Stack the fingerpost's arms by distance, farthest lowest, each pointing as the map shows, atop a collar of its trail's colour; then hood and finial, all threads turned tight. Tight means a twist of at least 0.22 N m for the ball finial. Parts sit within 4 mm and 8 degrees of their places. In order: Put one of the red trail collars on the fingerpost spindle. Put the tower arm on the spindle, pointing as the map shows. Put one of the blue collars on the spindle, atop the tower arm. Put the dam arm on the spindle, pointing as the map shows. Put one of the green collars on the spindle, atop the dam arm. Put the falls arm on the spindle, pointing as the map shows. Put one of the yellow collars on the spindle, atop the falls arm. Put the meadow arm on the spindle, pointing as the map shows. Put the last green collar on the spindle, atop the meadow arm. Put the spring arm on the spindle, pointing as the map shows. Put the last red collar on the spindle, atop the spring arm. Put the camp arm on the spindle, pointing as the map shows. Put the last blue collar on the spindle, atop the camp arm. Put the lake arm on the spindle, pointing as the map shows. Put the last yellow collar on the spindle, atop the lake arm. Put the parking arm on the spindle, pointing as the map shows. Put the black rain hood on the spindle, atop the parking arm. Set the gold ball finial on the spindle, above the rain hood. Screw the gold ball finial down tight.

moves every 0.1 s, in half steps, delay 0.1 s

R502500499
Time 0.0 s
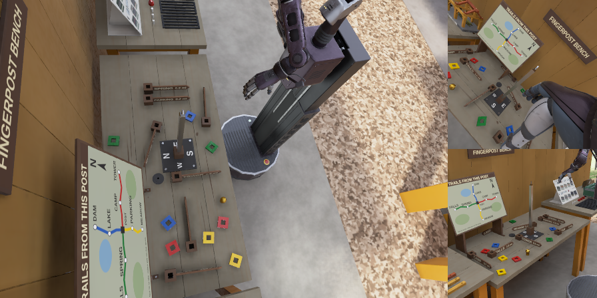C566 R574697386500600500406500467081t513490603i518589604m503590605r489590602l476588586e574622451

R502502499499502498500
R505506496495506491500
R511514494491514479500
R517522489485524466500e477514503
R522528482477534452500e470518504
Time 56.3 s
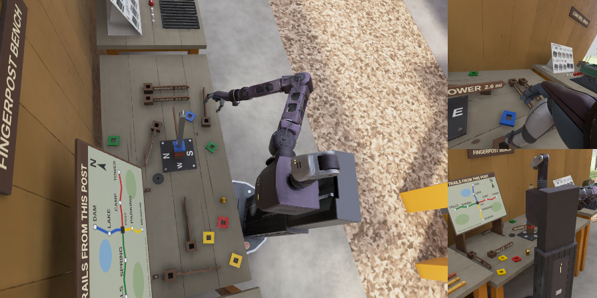C566 R542782422460585467422487562063t512501604i520577605m505577605r492534556l482533550e629707413

hold
hold
hold
hold
hold
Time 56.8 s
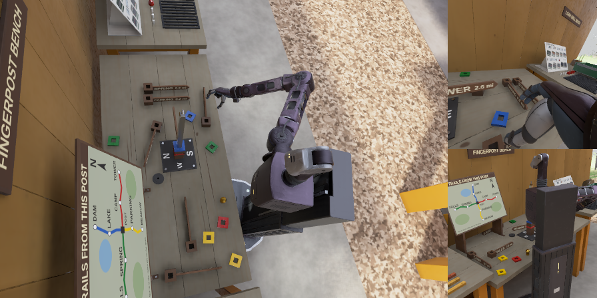C566 R543782426458585468425487564063t512501604i520577605m505577605r492534556l482533550e630707414

hold
hold
hold
R498504494500504500500
R495510491497508500500
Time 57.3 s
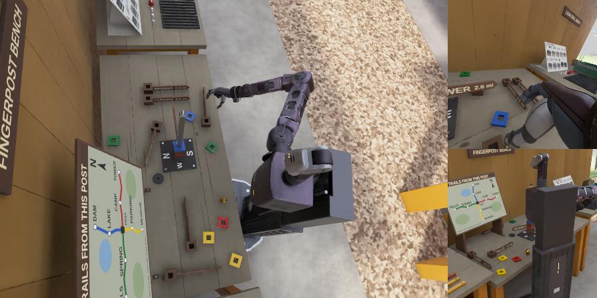C566 R543782426458585468425487565063t512501604i520577605m505577605r492534556l482533550e630707414

R493520485496514501500
R491528479494522502500
R491538474493528503500
R493544472490534503500
R494546471488536504500e447520520
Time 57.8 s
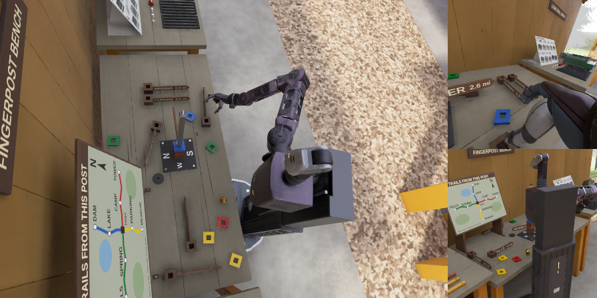C566 R541789422451583472438490578063t512501604i520577605m505577605r492534556l482533550e624707416

R497548474489536506500e438520519
R501548479491536508500e436526516
R503546482491536508500
R510540487489536509500
R511536491490534510500
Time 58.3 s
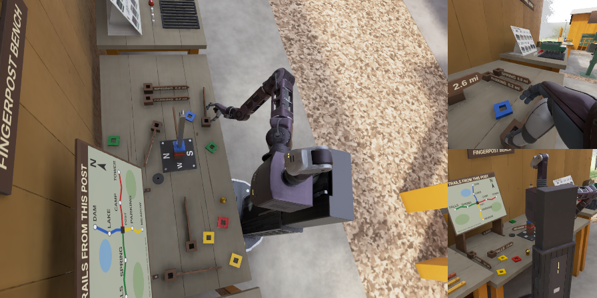C566 R541801417439577482467495594063t512501604i520577605m505577605r492534556l482533550e609713420

R512532496495528509500
R509528495495524507500
R507520497497520505500
R506514498498514504500e490518498
R503508497500508503500
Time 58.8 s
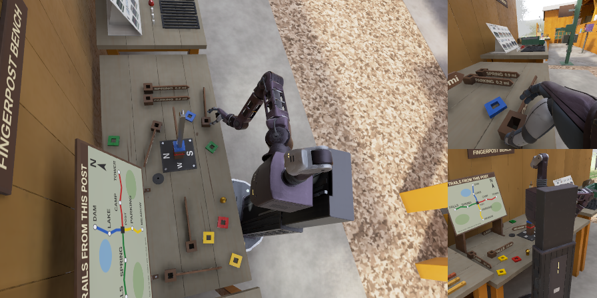C566 R543808416431572492487499599063t512501604i520577605m505577605r492534556l482533550e599721420

R503506497498504501500
hold
hold
hold
R499510498
R499522498
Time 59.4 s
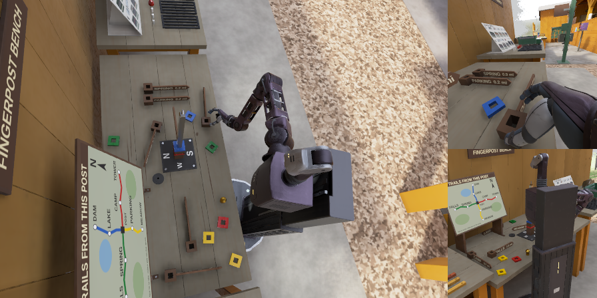C566 R544809416430571494491500600063t512501604i520577605m505577605r492534556l482533550e599723420

R499534498
R499540498t500506500i500494500m500495500
R499536498
R500528500i500494500m500495500
R502520499t500505500i500494500m500495500
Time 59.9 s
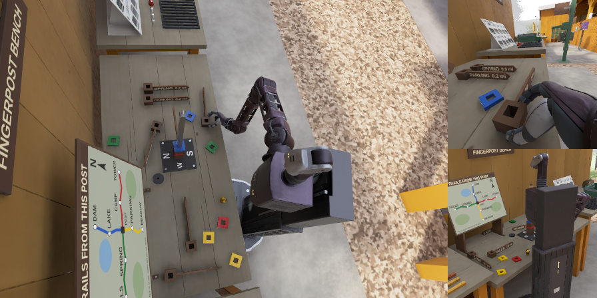C566 R544818416429571494491500600054t512506604i520572605m505573605r492534556l482533550e594729418

R499512498t500505500i500495500m500495500
R499504498i500498500m500495500
Rt500499500i500501500m500495500
Rt501509500i499495500m500496499r500500499
Rt502528495i499486499m499488497r500500498l500500498
Rt504544485i498477496m499480494
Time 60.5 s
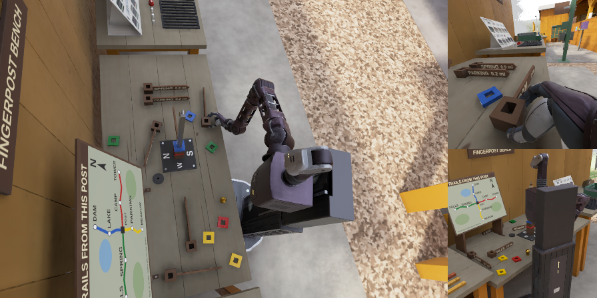C566 R544820416430571494491500600048t513508605i520569605m506568606r492534556l482533550e593731417

Rt505547480i498476494m499477492r500500497l501500498
Rt505547479i498474493m499475491l501501498
Ri498473493r500500498
Rr500500498l500500498
Rr500500498l500500498
hold
R502500499r500500498l500500498
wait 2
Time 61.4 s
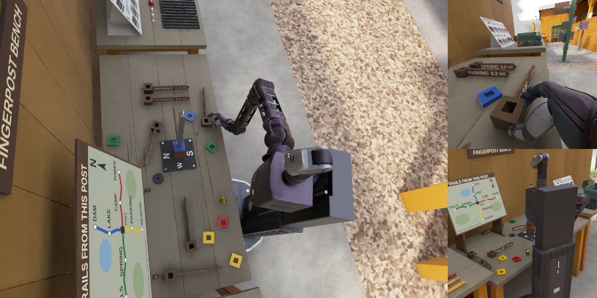C566 R544820416430571494491500600043t513512604i521568605m505568605r492534550l482534545e593731417

Rt504546480m500475491r500501498l500501499
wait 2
R499490498
R497476497
R496464498r499501499l500500499
R493456498501496502500
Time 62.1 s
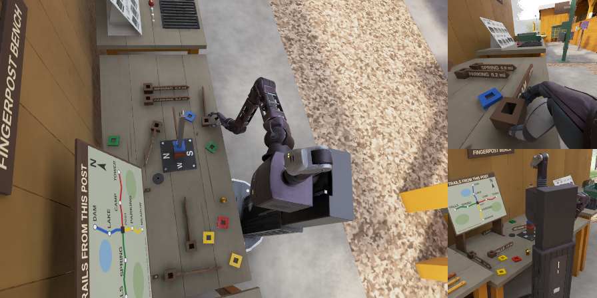C566 R544817416430571494491500600043t511512604i521567605m506568605r492535548l482535543e594730418

R482442497501486504500
R469432497501476507500t508547480r500501500
R458420496500470510500
R449412495500464510500
R447408494500462510500
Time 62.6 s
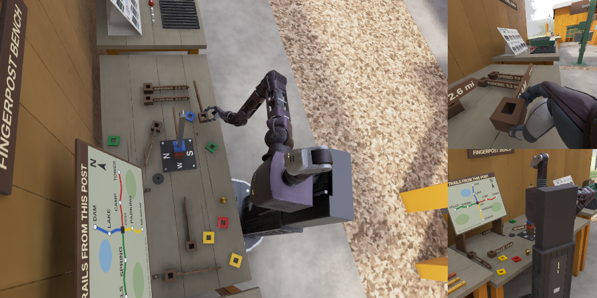C566 R537801415429568482474499597043t511512604i521567605m506568605r491536547l482535542e602719420

R447408494499460511500
R445406493498460510500
R445404493499460508500
R446402490498460507500
R447400489498460507500t508547479
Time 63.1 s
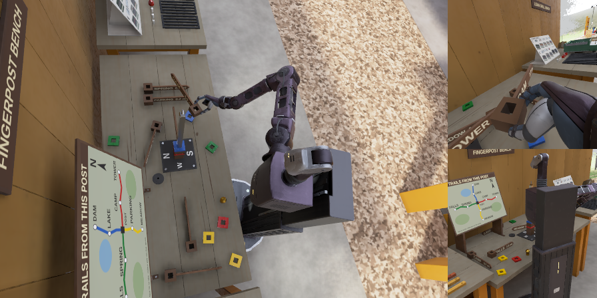C566 R523777413435562456442497582043t511512604i521567605m506568605r492536547l482535542e613708419

R449398488497460505500
R449394488498460504500
R449392485498462501500
R450390479498460501500
R454390475500460500500
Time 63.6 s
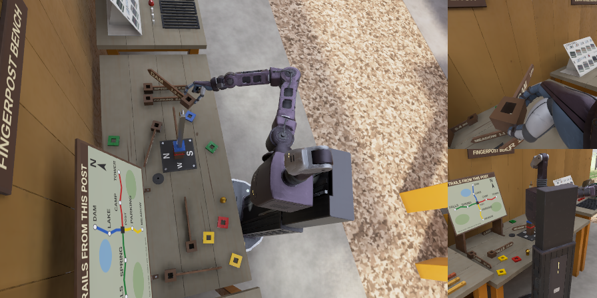C566 R511751410453559435418497557043t512511604i521567605m506568605r492536547l482535542e616709419

R456388474500460500500
R459390472500462500500
R462392469503462500500
R468392461504462499500
R474392452506460501500
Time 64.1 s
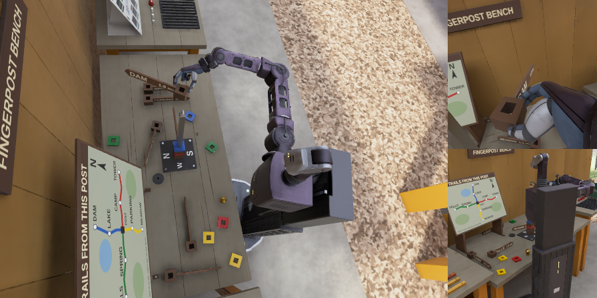C566 R501723403478561424403497525043t512511604i521567605m506568605r492536547l482535542e601708421

R483400441508462501500t508547479
R492404429511462501500e430464490
R501416419511466501500e444462489
R508428411511470501500e461466487
R512450413510478502500
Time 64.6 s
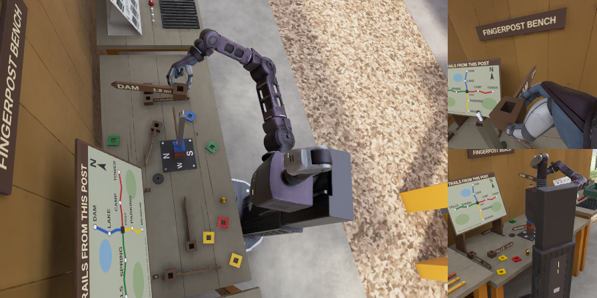C566 R499699386503567426400496492043t516511605i521567605m506567605r492536547l482535542e582701419

R513468420507484502500
R509486438504490502500
R507496455
R506500469t503548479m498477492
R505500481
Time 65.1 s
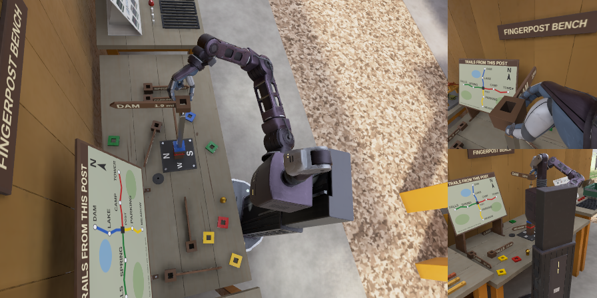C566 R501694371510571430402495481043t516511605i521567605m506567605r492536547l482535542e578697417

R502500490
hold
hold
R500498497
Rt503547479
hold
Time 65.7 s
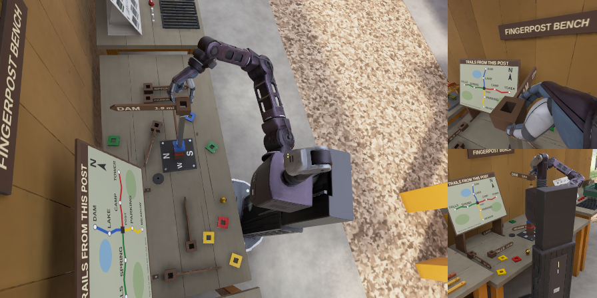C566 R502694369510571430402495481043t515511605i520567605m504567605r492536547l482535542e578697417

hold
R502498496
hold
hold
hold
R503512500493496495500t503547479m501477492
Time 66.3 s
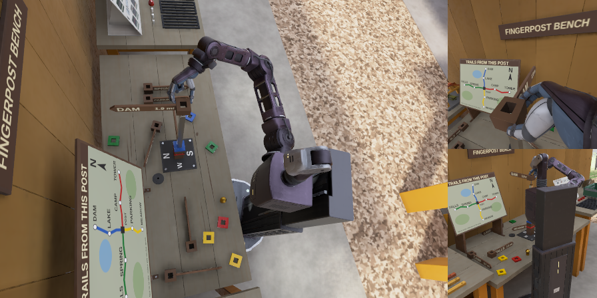C566 R502694369510571430402495481043t514511605i520567605m504567605r492536547l482535542e578697417

R501528502488494492500
R498538501
R500540500496500498500
R503530497
R503522497500500500500
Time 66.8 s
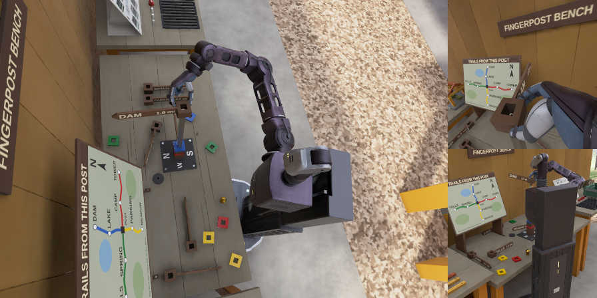C566 R502701369514566427402498479043t508512604i522566606m508568605r492536547l482535542e578700418

R500514497t511547480m497475492
R500512497
R500516497
R500526497
R502544496
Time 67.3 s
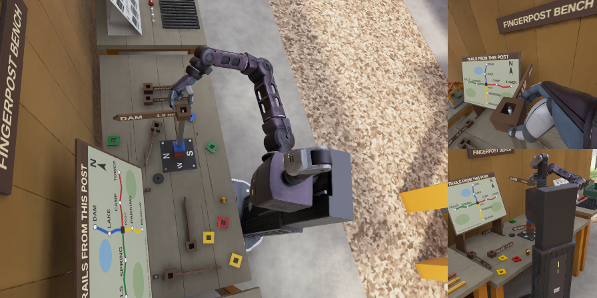C566 R502706369514566426402498479043t512511604i521567606m506567605r492536547l482535542e580702418

R502556496
R502574496
R503590497e515518503
R503600497
R503602497
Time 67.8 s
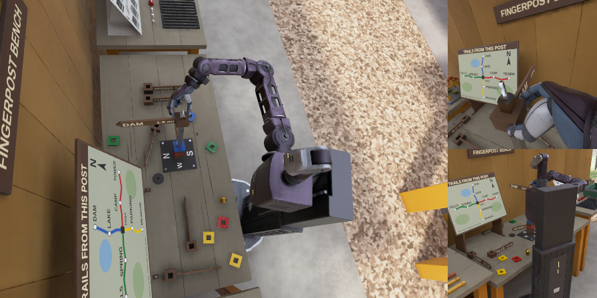C566 R502723369514566426402498479043t513511605i521567606m506567605r492536547l482535542e582707419

R503602497
R503602497
R502604496
R502604496
R503604497
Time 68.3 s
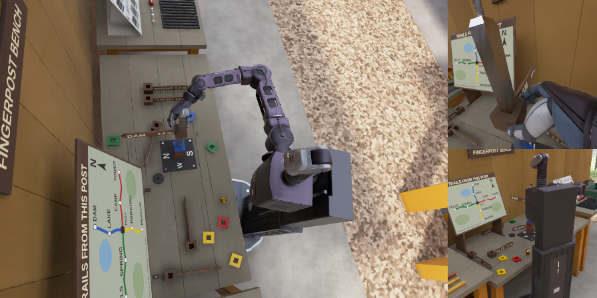C566 R502750369514566426402498479043t513511605i521567606m506567605r492536547l482535542e583714419

R503602497e481534492
R503594497e481530492
R503582497e485534491
R502570496e488544489
R503556497e494540489
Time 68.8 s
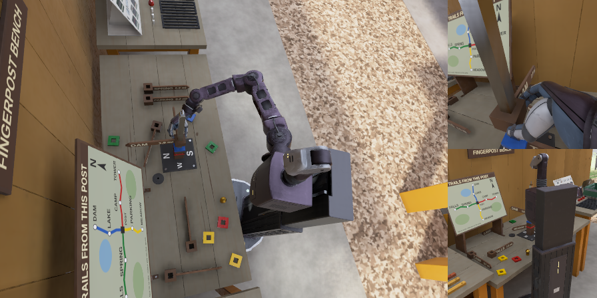C566 R502775369514566426402498479043t514511605i521567606m506567605r492536547l482535542e578722417

R503540497e497528493
R502528496t503538488i497480495m499482495e498522494
R502516496t501514498i499493499m500494499e499516496
R503508497t500499500i500501500m500501500e500510497
Rt500497500i501503500m500503500e502506499
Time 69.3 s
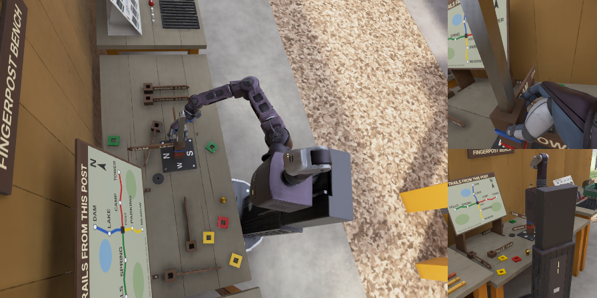C566 R502785369514566426402498479044t514511605i520568605m505567606r492536547l482535542e577729415

Rt500495499i501504500m500504500
Rt500485499i500513500m500514500r500498502l500499501
R500498497t499490499i500515499m500514499r500497503l500499504
Rt499495500i499514498m500507499r500499504
Rt499502500i499502499m500498499r500500503l501499505
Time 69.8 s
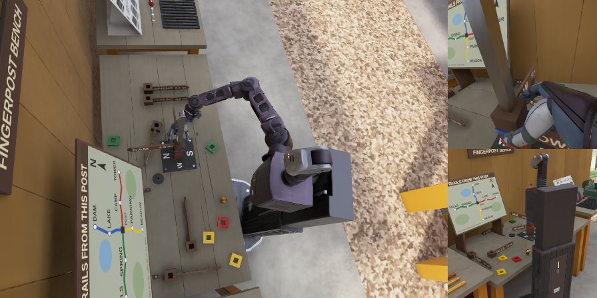C566 R502786369514566426402498479069t513499604i521580606m505580606r492534549l482534544e578730415

Ri500494500m500495500r500500502
R499498498i500492501r500500502l501499503
hold
Rr500500502
Rl500500501
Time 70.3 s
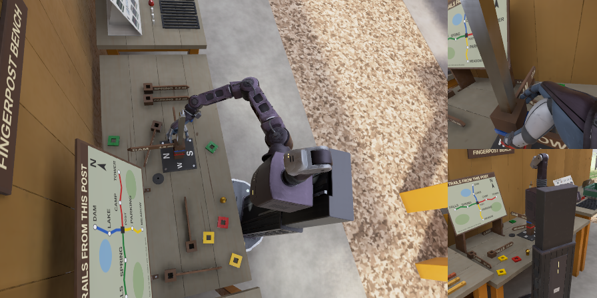C566 R502786369514566426402498479064t512501604i520578605m505578605r492534553l482532549e577730415

Rr500500502
hold
R500496503t500499500i500501500m500501500
R499488511r500500501
R496480521
R496474527
R501476533503496500500
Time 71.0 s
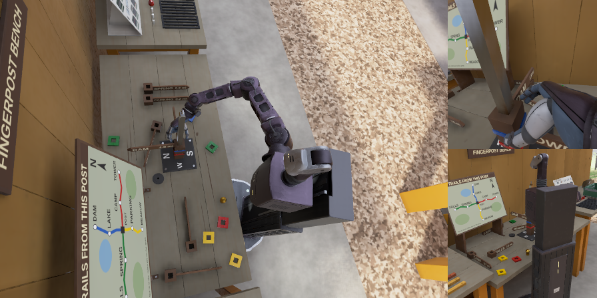C566 R501784371514566426402498479066t512500604i520578605m505578605r492534555l482533550e578729416

R513484538507490502500
R531496544509482505500
R544506552515474509500
R553516550518470509500
R560526539519468510500
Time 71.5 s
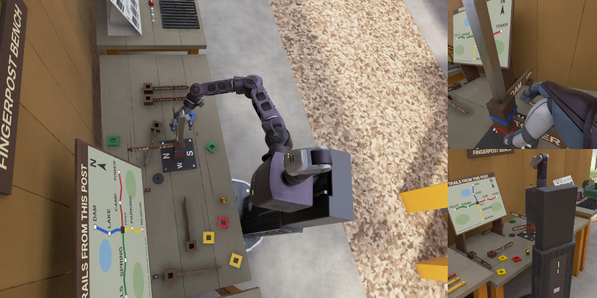C566 R506781383520572433405496468066t512500604i520578605m505578605r492534556l482533550e580727417

R566536521520468512500
R571546504522468511500
R571554489523470510500
R572560480522470511500
R571560473521470514500
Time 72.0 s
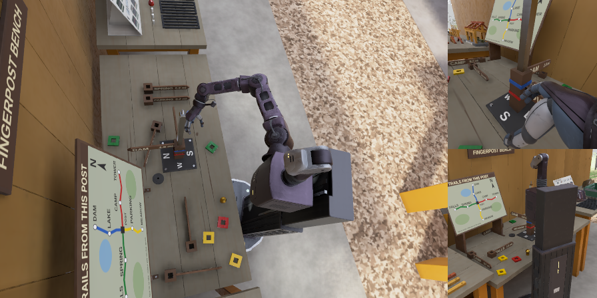C566 R524792389528584454418496442066t512500604i520578605m505578605r492534556l482533550e587726418

R570558469521470514500
R566554470520472512500
R557546475514478511500
R545538479510482510500
R533526484508486507500
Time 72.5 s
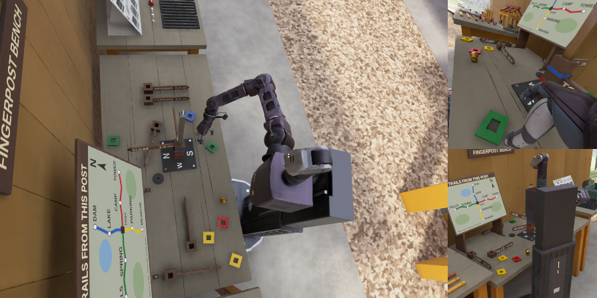C566 R541807383526594476435499424066t512500604i520578605m505578605r492534556l482533550e593726419

R523518487507490505500
R514510491
R508506494501498502500
hold
hold
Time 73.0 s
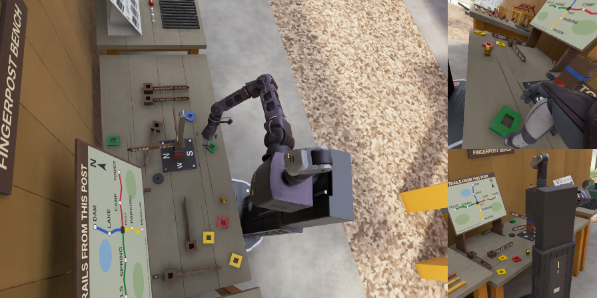C566 R546811381524596483441500419066t512500604i520578605m505578605r492534556l482533550e595726419

hold
R499510498e492502499
R499524498
R497534500
R499540498t500507500i500495500m500495500
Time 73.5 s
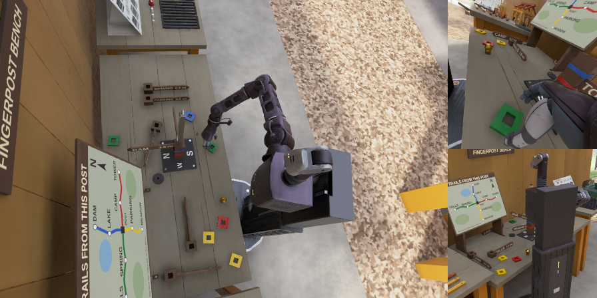C566 R546815381524596482441500419066t512500604i520578605m505578605r492534556l482533550e593727419

R499536498
R500528497t500507500i500495500m500495500
R502518499t500506500i500495500m500495500
R502512499t500506500i500495500m500495500
Ri500495500m500495500
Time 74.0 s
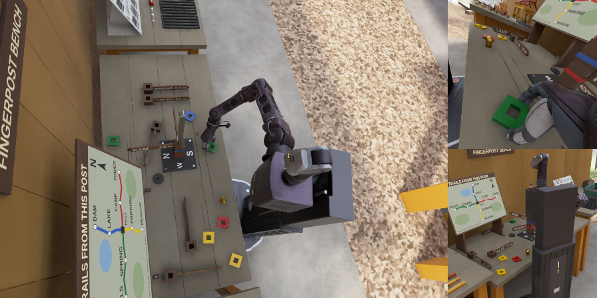C566 R546822381524596482441500419052t513508604i520572605m505572605r492534556l482533550e591732417

R499502498t500506500i500498500m500498500
Rt501515499i499494500m500495499r500500498l500501498
Rt501523497i499490500m500491499l501500498
Rt501524496i499489499m499490498r500500497
Rt501524496i499488499m499488498l501500498
Rr500500498
Ri499488499r500500498l500500498
Rm500489498r500500498l500500498
R502496499
